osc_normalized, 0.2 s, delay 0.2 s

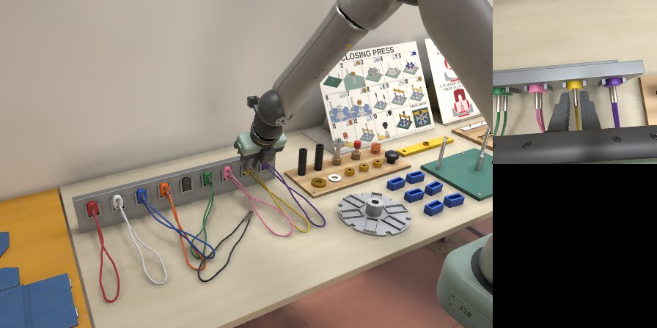R 229 -581 83, 0 -50 -87, -100 0 0, 14. Camera 663 232 606, -40 -77 -49, -89 46 0

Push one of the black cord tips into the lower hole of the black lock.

[0.018, 0.038, 0.078, 0.002, 0.001, -0.064, 0.76]
